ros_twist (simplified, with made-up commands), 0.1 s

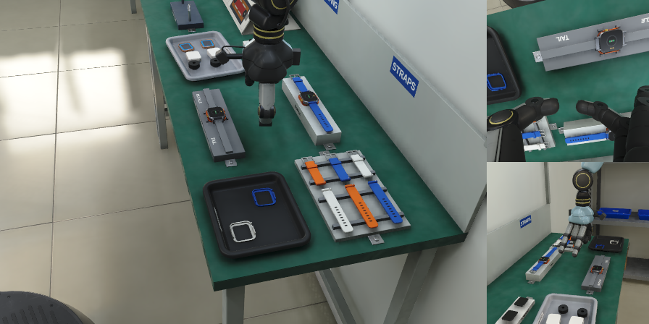R 731 -99 84, 0 0 -100, 54 84 0, 26, tips 0 -26 158, 30 119 162, 0 23 160, -30 125 157. Camera 183 -830 712, 43 63 -64, 84 -55 2

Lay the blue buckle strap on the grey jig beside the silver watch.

twist: {linear: {x: 0.048, y: -0.122, z: -0.004}, angular: {x: 0.00, y: 0.01, z: 1.34}}
gripper: {position: 0.026}
thumb: {thumb_x: 0.000, thumb_y: 0.000, thumb_z: 0.000}
index: {index_x: 0.000, index_y: 0.006, index_z: -0.009}
middle: {middle_x: 0.000, middle_y: 0.000, middle_z: 0.000}
ring: {ring_x: 0.000, ring_y: 0.000, ring_z: 0.000}
